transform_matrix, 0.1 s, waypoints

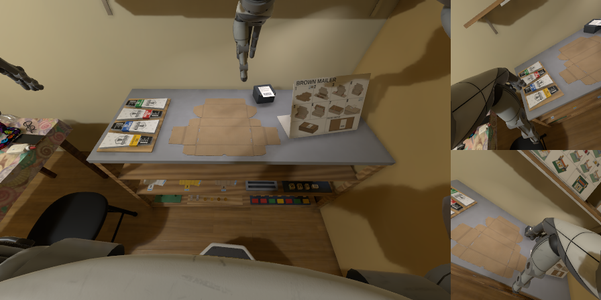R 562 5 1295, 0 0 -100, 100 0 0, 104, tips 9 -10 133, 25 112 135, 7 113 135, -11 113 131. L 435 578 1246, -6 -11 -99, -99 -14 7, 104, tips 9 10 133, 25 -112 135, 7 -113 135, -11 -113 131. Base. Head 5 53. Camera 128 10 1490, 60 5 -80, 9 -100 0
right matrix: 0.000 1.000 -0.002 0.562 1.000 0.000 -0.003 0.005 -0.003 -0.002 -1.000 1.295; gripper: 0.104; thumb: 0.009 -0.010 0.133; index: 0.025 0.112 0.135; middle: 0.007 0.113 0.135; ring: -0.011 0.113 0.131
left matrix: 0.145 -0.988 -0.057 0.435 -0.984 -0.138 -0.114 0.578 0.105 0.073 -0.992 1.246; gripper: 0.104; thumb: 0.009 0.010 0.133; index: 0.025 -0.112 0.135; middle: 0.007 -0.113 0.135; ring: -0.011 -0.113 0.131
base: 0.000 0.000 0.000
head: 0.089 0.921

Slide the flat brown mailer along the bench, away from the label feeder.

right matrix: 0.000 1.000 -0.001 0.562 1.000 0.000 -0.001 0.005 -0.001 -0.001 -1.000 1.296
left matrix: 0.190 -0.979 -0.074 0.470 -0.972 -0.177 -0.155 0.562 0.139 0.102 -0.985 1.203
base: -0.001 0.001 0.001
head: 0.091 0.920
